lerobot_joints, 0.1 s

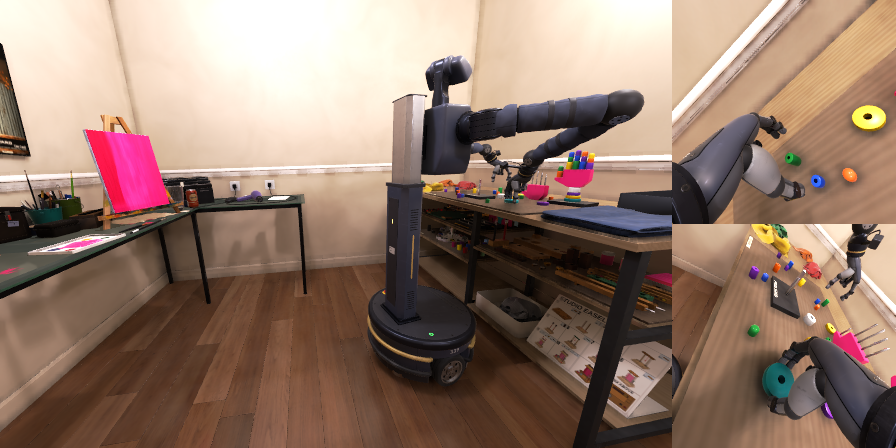R joints 97 53 -125 127 48 -29 40, 417 -111 820, 3 5 -100, 56 83 5, 51, tips 15 14 124, 24 80 125, 7 80 125, -10 40 62, -21 40 56. L joints 87 31 -96 55 86 -42 10, 755 217 882, 5 -2 -100, -95 31 -5, 82, tips 15 1 124, 23 -95 125, 6 -96 125, -10 -40 66, -22 -39 59. Torso joints 632. Base. Camera -759 -943 1009, 31 92 -24, 95 -32 -3
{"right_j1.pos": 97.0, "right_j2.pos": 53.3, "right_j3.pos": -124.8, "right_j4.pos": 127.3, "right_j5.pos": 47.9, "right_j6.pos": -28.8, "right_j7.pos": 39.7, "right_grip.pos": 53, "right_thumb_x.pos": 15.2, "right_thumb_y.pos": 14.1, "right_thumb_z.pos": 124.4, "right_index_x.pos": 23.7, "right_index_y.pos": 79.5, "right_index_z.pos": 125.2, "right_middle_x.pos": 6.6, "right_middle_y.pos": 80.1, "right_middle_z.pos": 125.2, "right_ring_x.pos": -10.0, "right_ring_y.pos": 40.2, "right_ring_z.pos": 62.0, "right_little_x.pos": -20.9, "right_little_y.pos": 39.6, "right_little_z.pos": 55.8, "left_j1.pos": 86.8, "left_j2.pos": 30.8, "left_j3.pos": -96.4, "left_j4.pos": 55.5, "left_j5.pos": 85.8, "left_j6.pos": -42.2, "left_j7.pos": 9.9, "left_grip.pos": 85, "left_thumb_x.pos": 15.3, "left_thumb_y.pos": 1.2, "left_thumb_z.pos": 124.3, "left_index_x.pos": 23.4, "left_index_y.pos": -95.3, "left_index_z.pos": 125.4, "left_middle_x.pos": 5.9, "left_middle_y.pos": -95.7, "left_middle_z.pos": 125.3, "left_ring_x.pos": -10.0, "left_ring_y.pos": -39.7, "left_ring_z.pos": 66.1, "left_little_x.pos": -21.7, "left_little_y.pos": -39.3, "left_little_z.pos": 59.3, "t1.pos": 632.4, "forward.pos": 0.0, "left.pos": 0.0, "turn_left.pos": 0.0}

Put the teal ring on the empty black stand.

{"right_j1.pos": 99.3, "right_j2.pos": 51.0, "right_j3.pos": -120.3, "right_j4.pos": 129.5, "right_j5.pos": 49.1, "right_j6.pos": -35.8, "right_j7.pos": 47.3, "right_grip.pos": 37, "right_thumb_x.pos": 16.1, "right_thumb_y.pos": 36.4, "right_thumb_z.pos": 120.3, "right_index_x.pos": 22.5, "right_index_y.pos": 68.7, "right_index_z.pos": 123.4, "right_middle_x.pos": 6.0, "right_middle_y.pos": 67.8, "right_middle_z.pos": 122.3, "right_ring_x.pos": -10.0, "right_ring_y.pos": 40.2, "right_ring_z.pos": 59.1, "right_little_x.pos": -20.1, "right_little_y.pos": 40.0, "right_little_z.pos": 54.6, "left_j1.pos": 86.6, "left_j2.pos": 30.7, "left_j3.pos": -96.3, "left_j4.pos": 55.2, "left_j5.pos": 86.0, "left_j6.pos": -42.0, "left_j7.pos": 9.6, "left_grip.pos": 85, "left_thumb_x.pos": 15.2, "left_thumb_y.pos": 1.3, "left_thumb_z.pos": 124.3, "left_index_x.pos": 23.4, "left_index_y.pos": -95.1, "left_index_z.pos": 125.4, "left_middle_x.pos": 5.9, "left_middle_y.pos": -95.5, "left_middle_z.pos": 125.3, "left_ring_x.pos": -10.0, "left_ring_y.pos": -39.8, "left_ring_z.pos": 66.3, "left_little_x.pos": -21.5, "left_little_y.pos": -39.4, "left_little_z.pos": 59.3, "t1.pos": 633.1, "forward.pos": -0.1, "left.pos": 0.0, "turn_left.pos": 0.0}
